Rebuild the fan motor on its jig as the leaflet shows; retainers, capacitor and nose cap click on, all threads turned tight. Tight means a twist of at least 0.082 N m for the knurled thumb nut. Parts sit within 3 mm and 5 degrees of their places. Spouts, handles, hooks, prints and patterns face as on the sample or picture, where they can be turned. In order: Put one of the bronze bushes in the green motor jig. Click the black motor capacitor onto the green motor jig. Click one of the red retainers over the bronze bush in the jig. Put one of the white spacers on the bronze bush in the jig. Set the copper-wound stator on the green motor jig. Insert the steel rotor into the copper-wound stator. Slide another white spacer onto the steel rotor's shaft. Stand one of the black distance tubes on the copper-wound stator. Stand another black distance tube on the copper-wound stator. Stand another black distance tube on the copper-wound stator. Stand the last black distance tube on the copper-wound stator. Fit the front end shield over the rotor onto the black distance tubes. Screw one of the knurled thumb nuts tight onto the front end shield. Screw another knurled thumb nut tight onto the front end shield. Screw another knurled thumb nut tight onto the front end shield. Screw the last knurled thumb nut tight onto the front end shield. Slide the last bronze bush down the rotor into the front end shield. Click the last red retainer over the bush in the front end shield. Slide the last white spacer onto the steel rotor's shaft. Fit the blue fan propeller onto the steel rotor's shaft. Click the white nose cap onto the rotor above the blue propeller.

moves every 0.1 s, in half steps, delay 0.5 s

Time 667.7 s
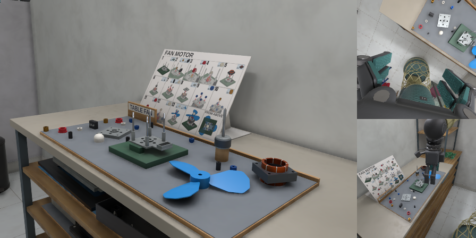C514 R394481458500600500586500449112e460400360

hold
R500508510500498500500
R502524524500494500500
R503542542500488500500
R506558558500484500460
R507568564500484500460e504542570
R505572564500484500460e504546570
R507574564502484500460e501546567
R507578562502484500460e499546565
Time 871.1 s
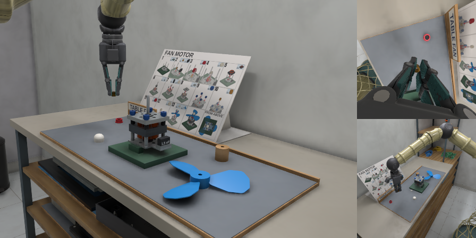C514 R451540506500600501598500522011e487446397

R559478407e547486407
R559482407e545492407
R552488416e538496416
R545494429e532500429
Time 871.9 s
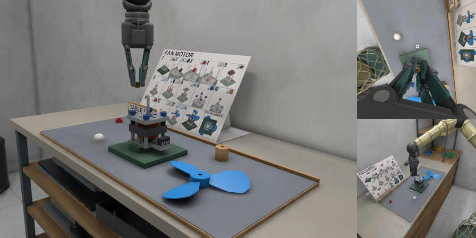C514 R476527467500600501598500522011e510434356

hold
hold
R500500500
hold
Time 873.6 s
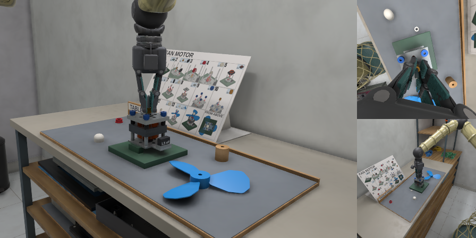C514 R483542456500600500598500522011e518439349

hold
hold
hold
hold
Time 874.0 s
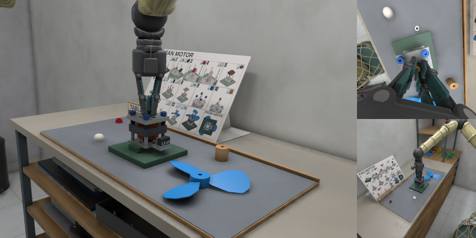C514 R483543455500600500597500523011e518440349

hold
hold
R500480500
R498458502
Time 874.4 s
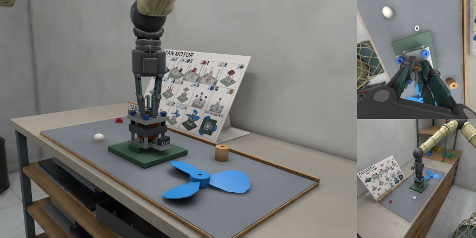C514 R483543455501600500597499523019e517440349

R493432509500502500500e490482490
R488420522e484480499
R479428542
R472450560500502500500
R463480579
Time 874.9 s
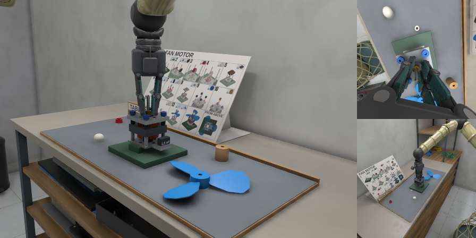C514 R483542455501600500597500523019e517439349

R459502590500502500511e460508588
R457522593500502500500e463520594
R457532591500504500500e461524592
R459540588e459528588
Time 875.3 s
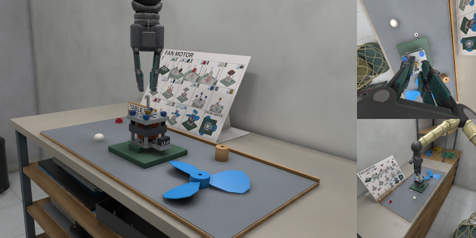C514 R480525462500600500598500522019e511433353

R460546588502502500500e458534586
R462552586502504500500e459540582
R462556584
R463558581502502500500
